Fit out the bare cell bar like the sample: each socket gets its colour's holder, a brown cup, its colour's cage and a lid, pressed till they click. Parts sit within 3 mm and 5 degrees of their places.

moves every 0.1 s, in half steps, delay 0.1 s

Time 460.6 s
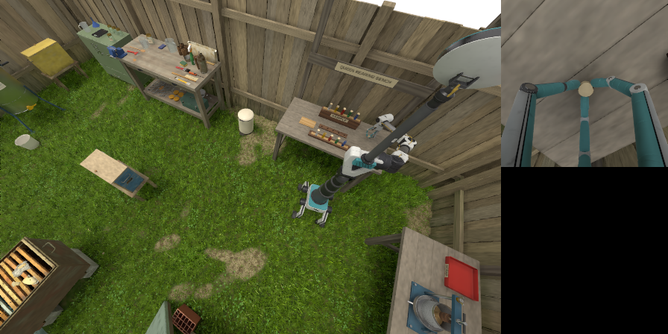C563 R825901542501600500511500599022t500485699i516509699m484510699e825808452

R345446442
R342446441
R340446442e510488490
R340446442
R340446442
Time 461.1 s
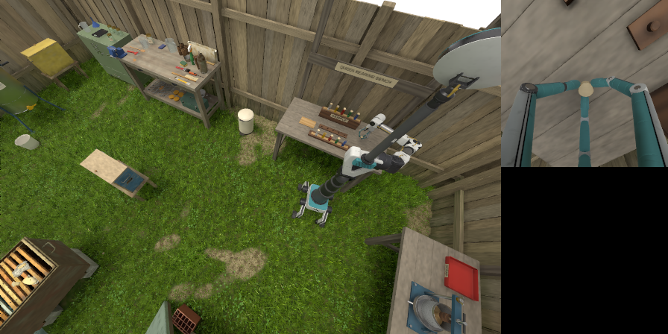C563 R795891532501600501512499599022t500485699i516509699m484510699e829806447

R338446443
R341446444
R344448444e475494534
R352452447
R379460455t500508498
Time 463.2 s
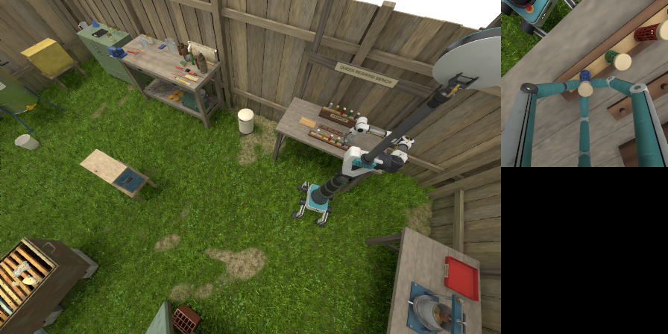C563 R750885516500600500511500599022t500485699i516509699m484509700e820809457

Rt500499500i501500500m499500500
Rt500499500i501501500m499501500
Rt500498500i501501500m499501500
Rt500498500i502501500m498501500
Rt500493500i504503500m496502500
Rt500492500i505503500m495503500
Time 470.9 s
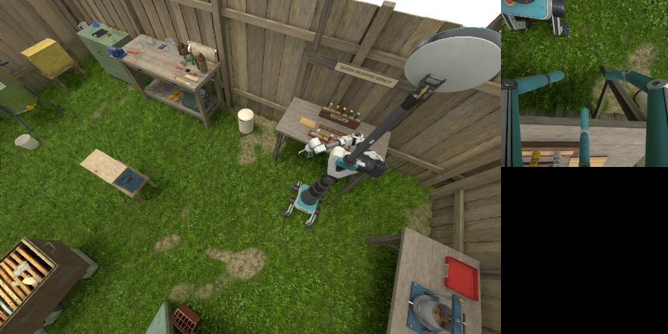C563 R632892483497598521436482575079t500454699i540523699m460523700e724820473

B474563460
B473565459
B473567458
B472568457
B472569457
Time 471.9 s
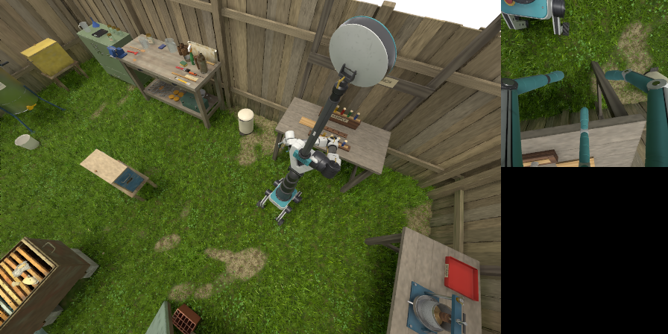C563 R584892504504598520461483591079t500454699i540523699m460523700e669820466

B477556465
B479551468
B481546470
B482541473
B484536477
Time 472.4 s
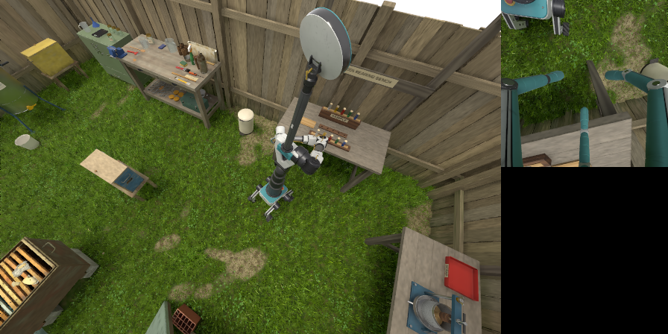C563 R567893515506598520472483594079t500454699i540523699m460523700e648820467

B487529482
B490523486
B493516490
B496509494
hold
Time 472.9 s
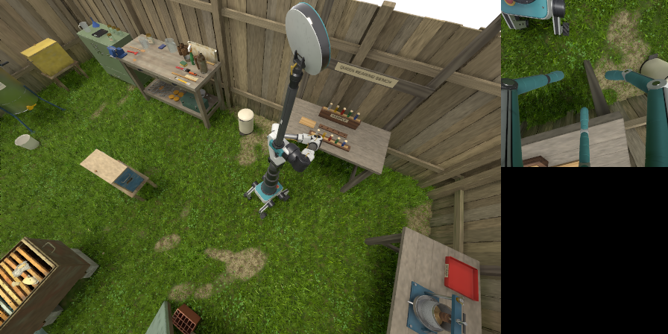C563 R561893521507598519477483596079t500454699i540523699m460523700e640820469

hold
hold
hold
hold
hold
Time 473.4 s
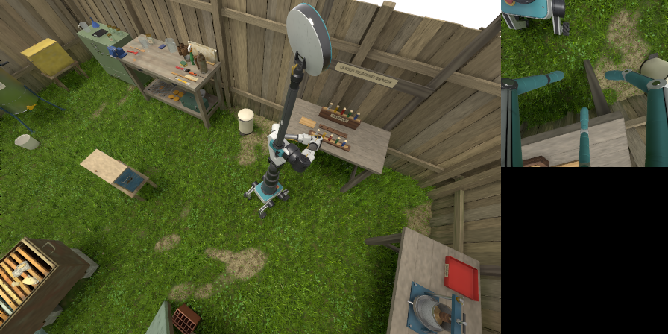C563 R561892520507598520477483596079t500454699i540523699m460523700e639820469

hold
hold
R501486502501490497500
R506468506502478492500
R512436514504456482500
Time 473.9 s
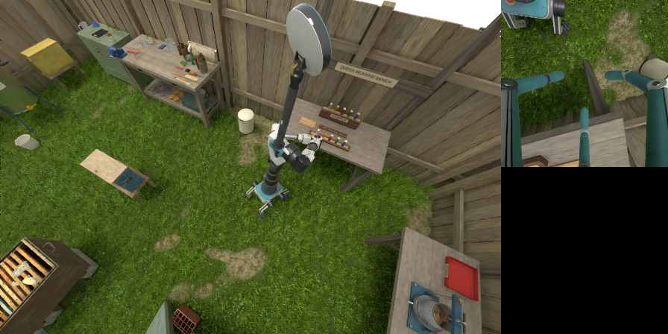C563 R562891521507598520473482595079t500454699i540523699m460523700e640818469

R518406520506436474500
R522384524505422468500
R526372527504414461500
R528368526502410458500
R528366526500408454500
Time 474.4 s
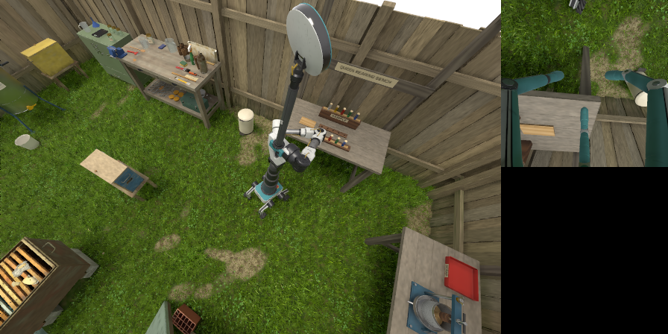C563 R567870526515594529429490569079t500454699i540523699m460523700e642798474

R529364528499410453500
R529364528498410451500
R529364528496412447500
R529364528493412447500
R529364528491414443500
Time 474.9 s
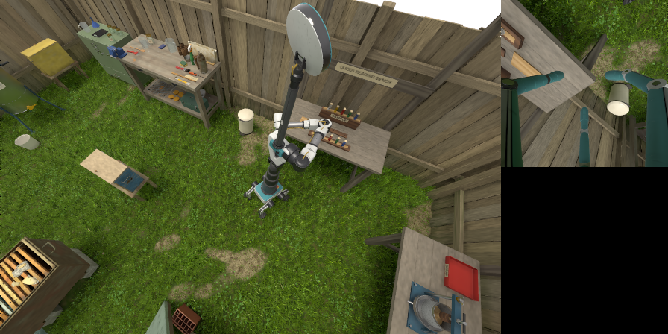C563 R574844532525588540403520516079t500454699i540523699m460523700e642772475

R529364528491416441500
R529366528490418440500
R529366528487420439500
R529366528485422435500
R529364528484422434500
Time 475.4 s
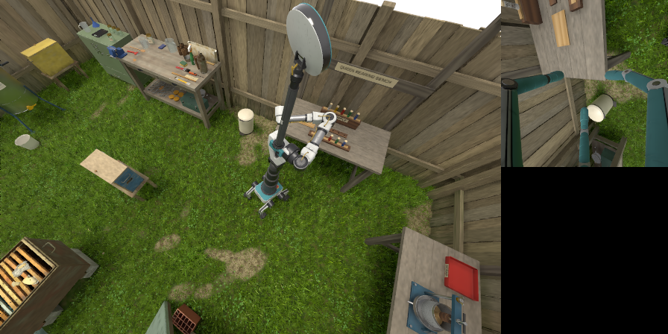C563 R581817538534580549424554464079t500454699i540523699m460523700e641750469

R529364528483424432500
R529364528480426431500
R529366528479428429500
R528366530477430428500
R528366530476434427500
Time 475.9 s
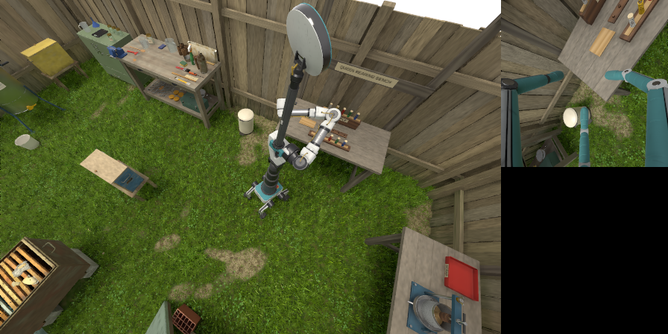C563 R587791544541570558481569430079t500454699i540523699m460523700e639733461

R528366530475436425500
R527368528474438423500
R526374527475442425500
R521396522480454438500
R516424516484466454500
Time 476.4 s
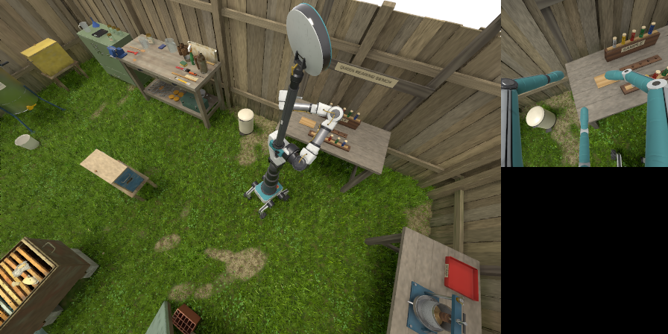C563 R594766550548559565541550424079t500454699i540523699m460523700e635720452

R508454510491480471500
hold
R499490503499496494500
hold
hold
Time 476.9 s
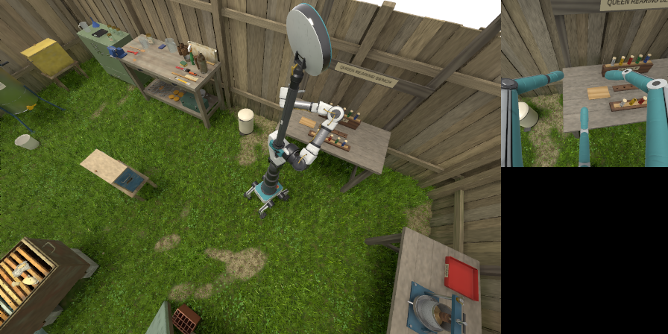C563 R595760551549556567553541426079t500454699i540523699m460523700e634718450

hold
hold
B500500502
B500500507
B500500512
B500500516
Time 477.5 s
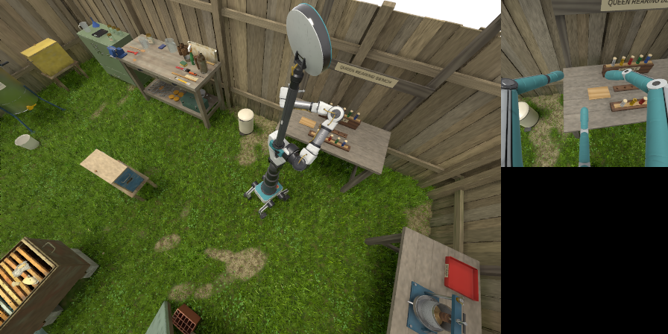C563 R594760552548556568554542427079t500454699i540523699m460523700e634718452

B500500521
B500500526
B500500530
B500500535
B500500540
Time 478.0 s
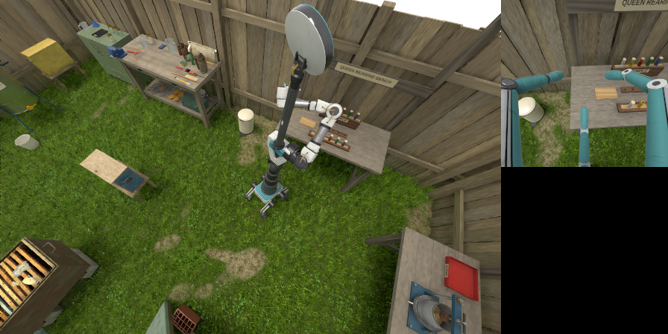C563 R583760555542556572560542432079t500454699i540523699m460523700e632718460

B500500544
B500500547
B500500552
B500500556
B500500560
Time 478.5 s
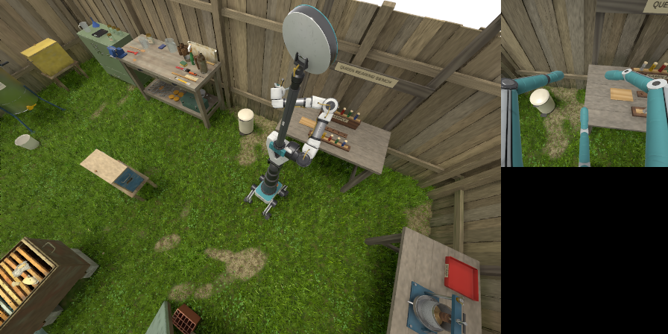C563 R561760558529556578571542444079t500454699i540523699m460523700e626718473

B500500563
B500500566
B500500569
B500500572
B500500575
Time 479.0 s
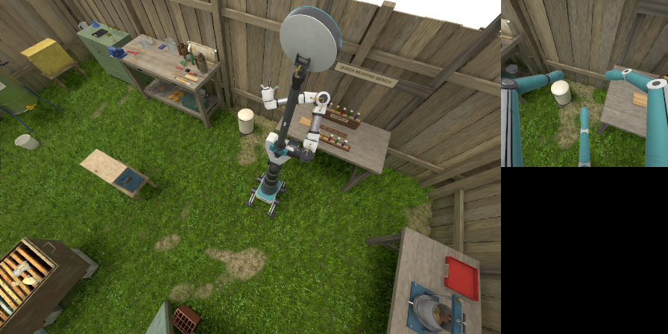C563 R531760557510556582583541462079t500454699i540523699m460523700e613718490

B500500578
B500500581
B500500582
B500500584
B500500585
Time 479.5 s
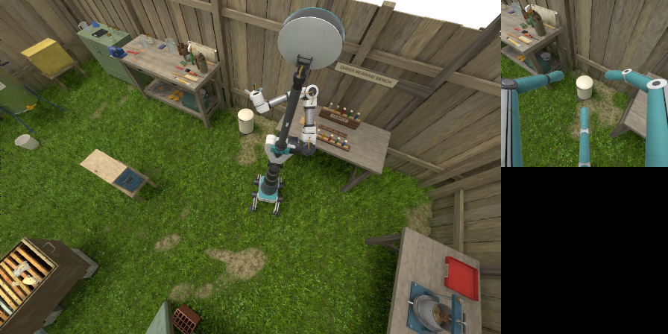C563 R496760545485556582590541488079t500454699i540523699m460523700e594718505

B500500587
B500500588
B500500589
B500500589
B500500589
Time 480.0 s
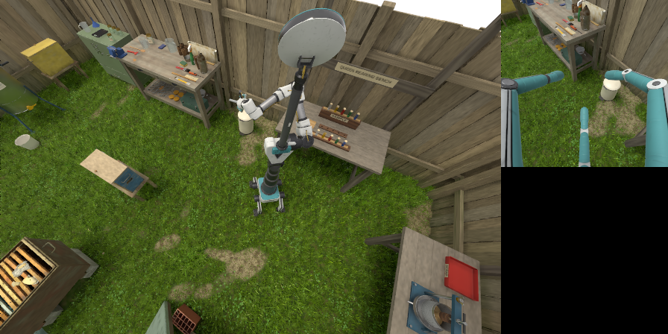C563 R463760521460556573589541517079t500454699i540523699m460523700e569718514

B500500589
B500500589
B500500589
B500500588
B500500587
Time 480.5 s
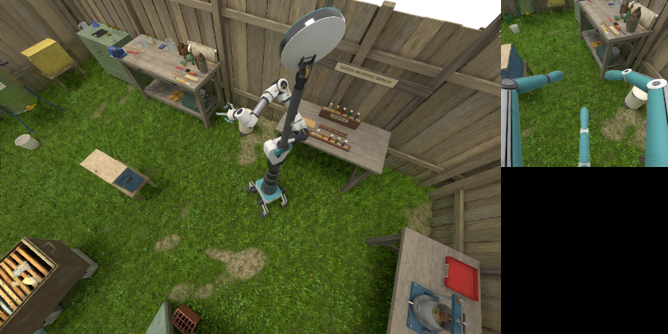C563 R440760487439556556579541545079t500454699i540523699m460523700e542718515

B500500585
B500500584
B500500582
B500500580
B500500578
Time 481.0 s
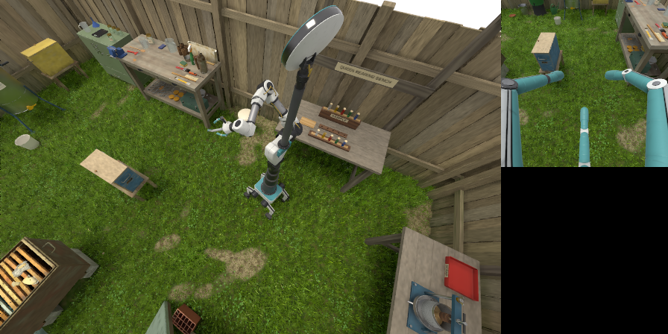C563 R429760449424556534561541567079t500454699i540523699m460523700e518718507

B500500575
B500500572
B500500570
B500500567
B500500563
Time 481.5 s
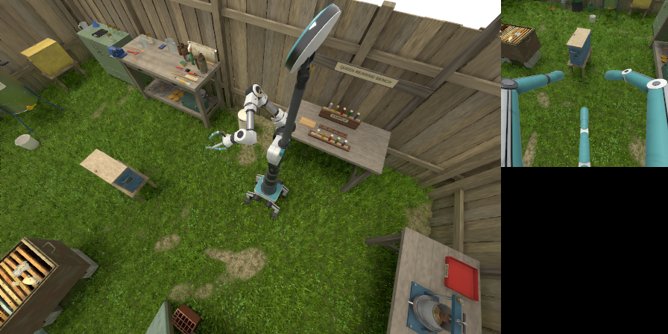C563 R429760415418556513541541581079t500454699i540523699m460523700e499718495

R503498496 B500500559
B500500555
B500500552
B500500548
B500500544
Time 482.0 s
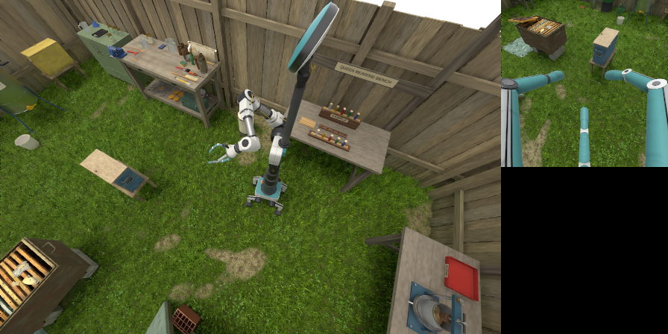C563 R436760390417556496523541588079t500454699i540523699m460523700e488718483

B500500539
B500500535
B500500530
B500500525
B500500521
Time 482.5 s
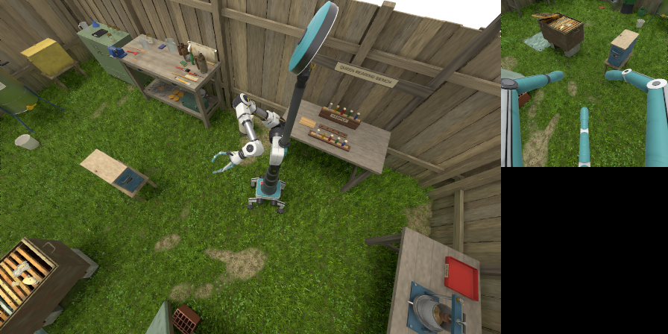C563 R442760374418556485511541590079t500454699i540523699m460523700e482718475

B500500516
B500500511
B500500506
hold
hold
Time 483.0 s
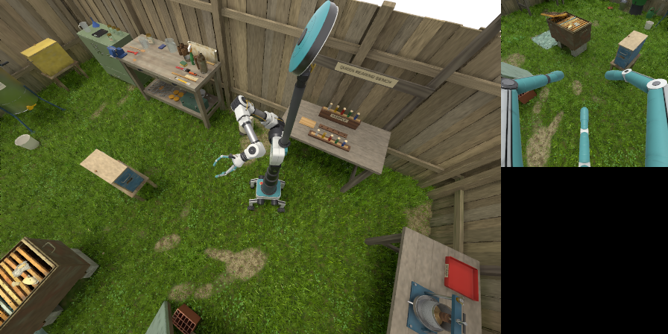C563 R445760369419556481507541591079t500454699i540523699m460523700e481718472

hold
B500501503
B500502508
B500504515
B501506521
B501508528
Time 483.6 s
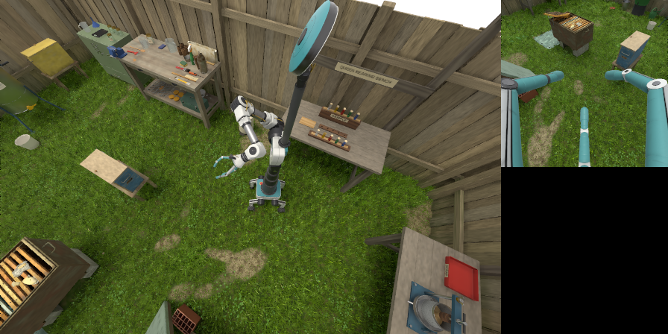C563 R447760366420556478504542591079t500454699i540523699m460523700e479718467

B501509535
B500511542
B500512547
B501514552
B501515558
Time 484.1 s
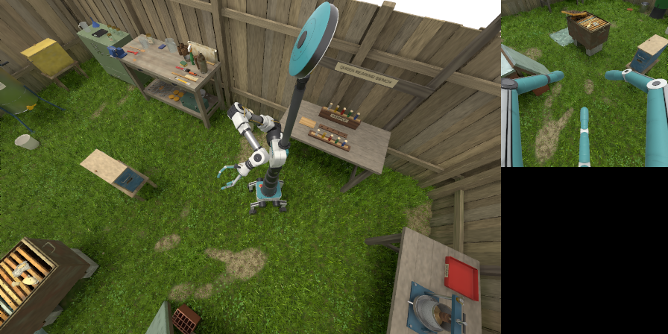C563 R457760345424556467491542591079t500454699i540523699m460523700e474718449

B501516563
B500517568
B501519572
B501520576
B501521579
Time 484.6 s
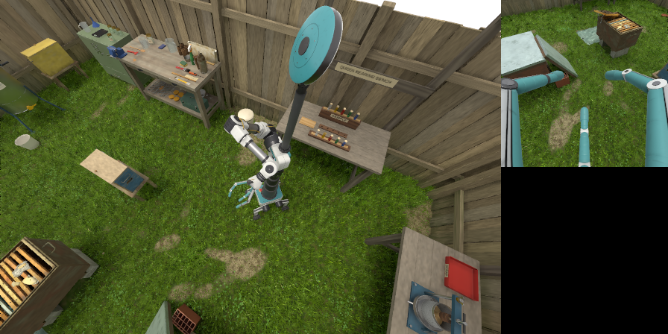C563 R481760315434556449469542586079t500454699i540523699m460523700e472718419

B500521581
B500522583
B500522585
B501523587
B501523587
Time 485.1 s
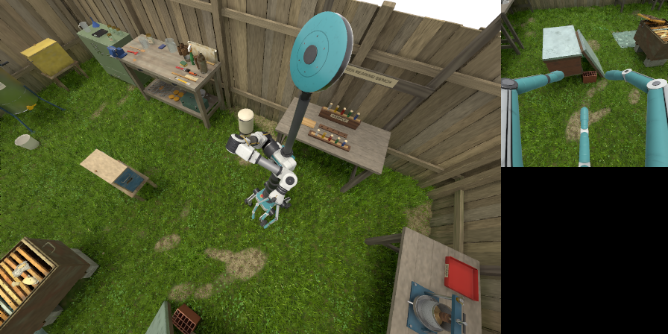C563 R520760287452556432445541572079t500454699i540523699m460523700e480718383

B500523587
B500523586
B500522586
B501522584
B501521582
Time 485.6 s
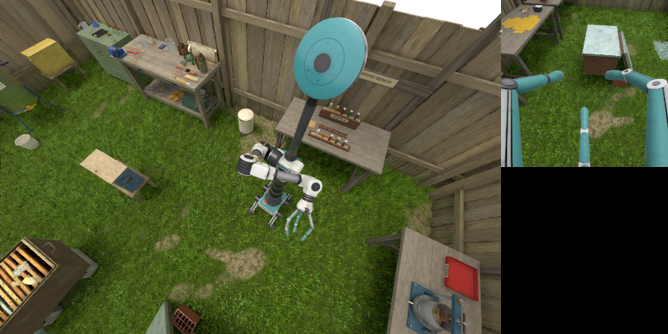C563 R568760272476556420425541551079t500454699i540523699m460523700e499718351

B501521579
B500520576
B500519572
B500518568
B501517564
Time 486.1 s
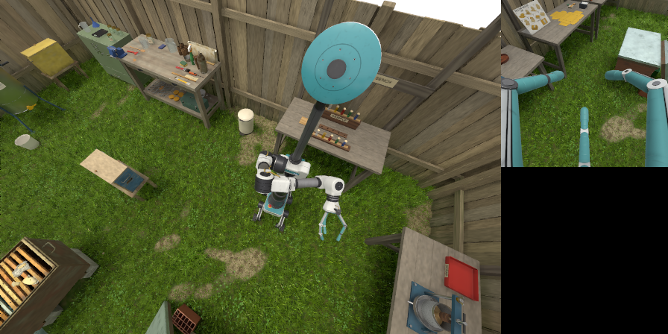C563 R612760272499556417414541528079t500454699i540523699m460523700e523718329

B501515559
B501514554
B500513548
B501511542
B501509536
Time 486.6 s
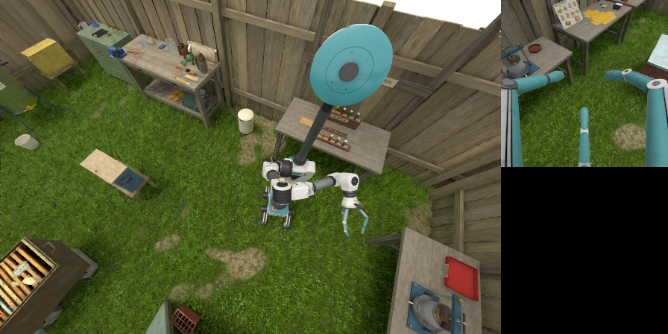C563 R643760279516556419410541511079t500454699i540523699m460523700e543718318

B501507529
B500506523
B500504516
B500503509
hold
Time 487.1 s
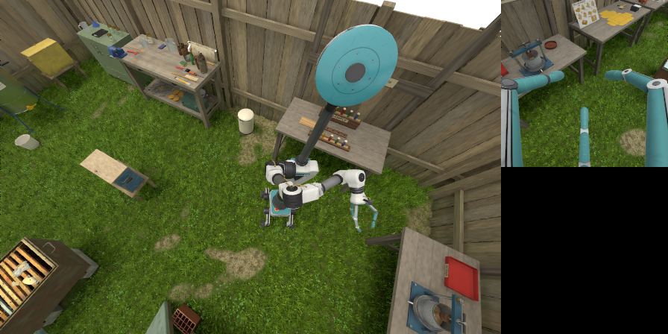C563 R656760284523556420409541502079t500454699i540523699m460523700e552718315

hold
hold
hold
hold
hold
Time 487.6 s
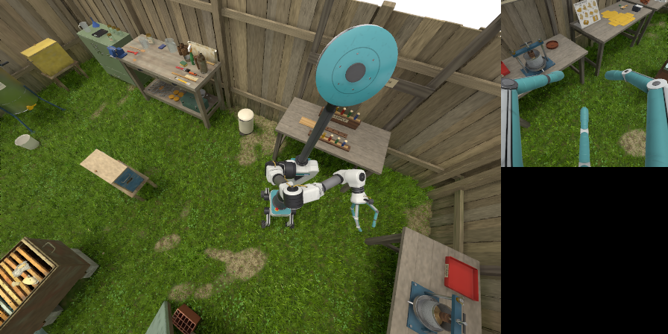C563 R656760285524556420409542502079t500454699i540523699m460523700e552718315

B501500501
B503502505
B507505512
B512509519
B517512526
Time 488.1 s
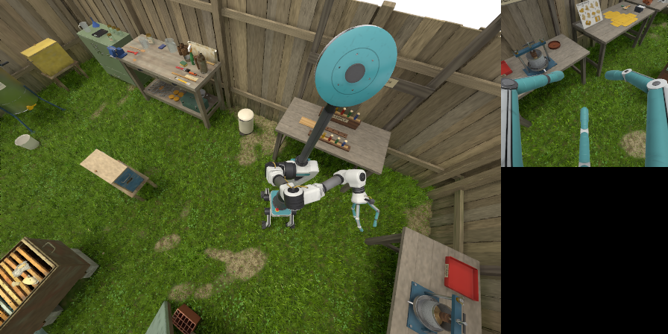C563 R660759284526556421409542499079t500454699i540523699m460523700e556718311

B521515533
B525518540
B529521547
B533524552
B536526558
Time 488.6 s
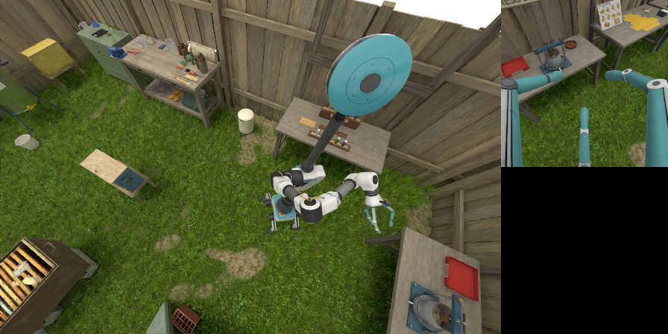C563 R686760283538556426410542485079t500454699i540523699m460523700e579718294

B539529563
B542531568
B544534572
B546536576
B548537579
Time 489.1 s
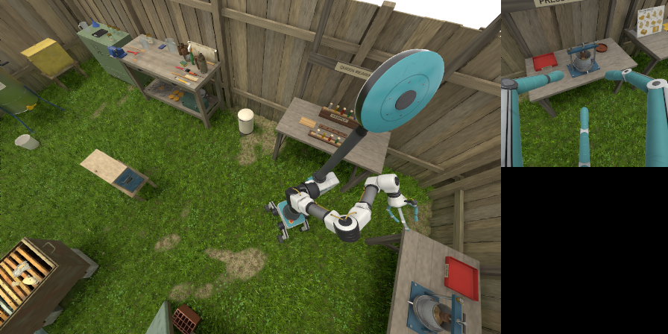C563 R728760290555556438417542463079t500454699i540523699m460523700e622718274

B550538582
B551540584
B552541586
B552541587
B552541587
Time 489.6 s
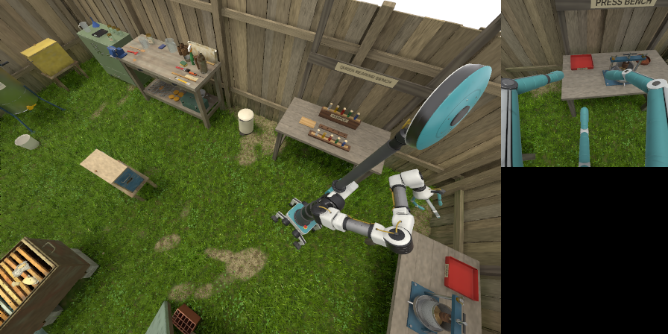C563 R774760313572556458432542439079t500454699i540523699m460523700e678718265

B552541586
B552540586
B551540584
B550539582
B548537579
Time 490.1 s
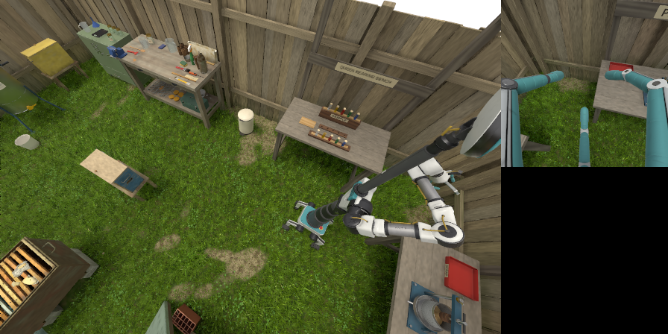C563 R812760349581556482454542421079t500454699i540523699m460523700e735718273

B546535576
B544534572
B541532568
B538529563
B535526558
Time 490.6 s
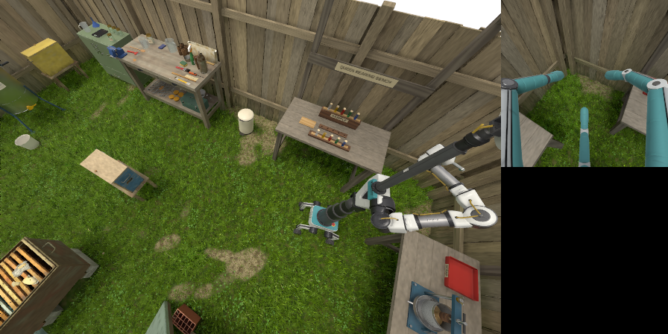C563 R833760387583556504476541412079t500454699i540523699m460523700e779718293

B533523552
B529520546
B525518540
B520515533
B516512526
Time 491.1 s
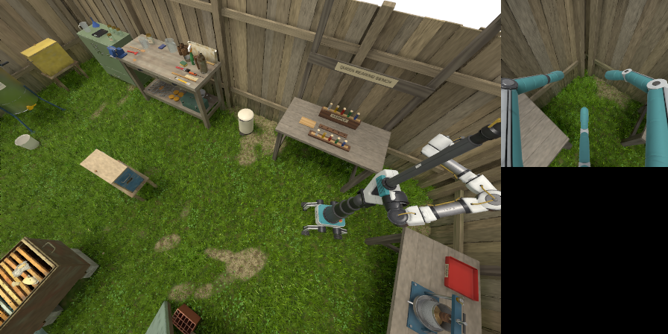C563 R841760413581556517491541409079t500454699i540523699m460523700e803718311

B512508519
B508505512
hold
hold
hold
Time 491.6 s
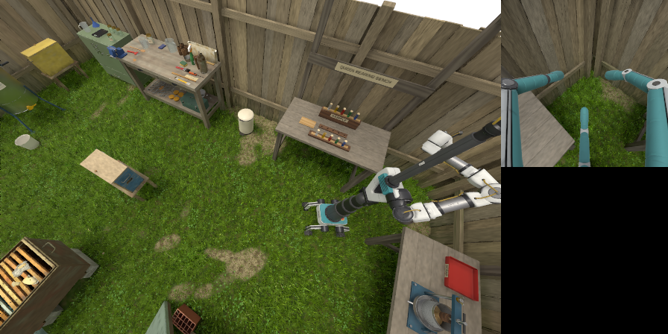C563 R842760420580556520494541409079t500454699i540523699m460523700e808718316

hold
hold
hold
hold
hold
B498502502
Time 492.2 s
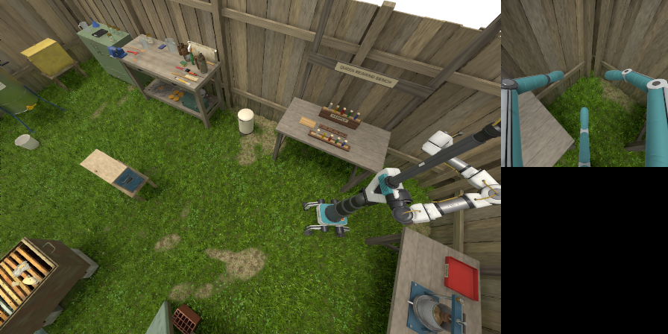C563 R842760419581556520494542409079t500454699i540523699m460523700e808718316

B494505506
B490510511
B486514515
B482518520
B477521524
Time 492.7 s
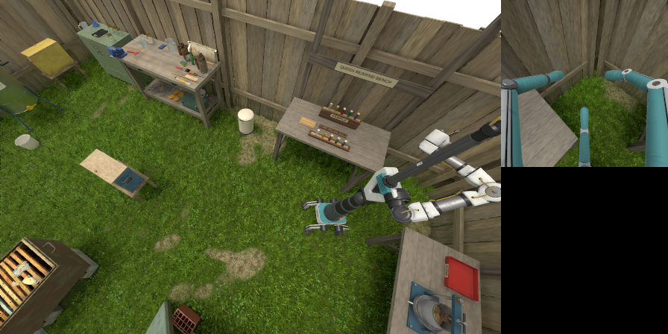C563 R835760427580556523497542409079t500454699i540523699m460523700e804718326

B473525528
B470528532
B466531536
B463534539
B459537543
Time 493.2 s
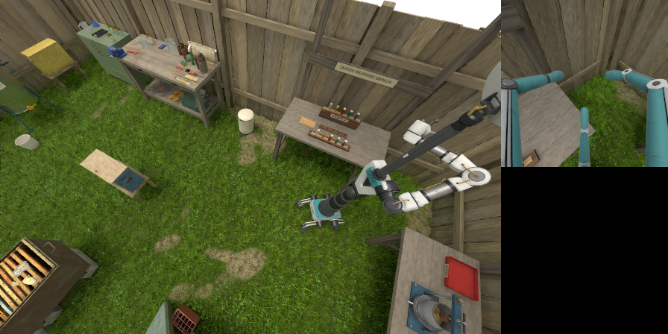C563 R811760454576556532508542409079t500454699i540523699m460523700e791718351

B457540546
B454542549
B451544551
B448546553
B447547555
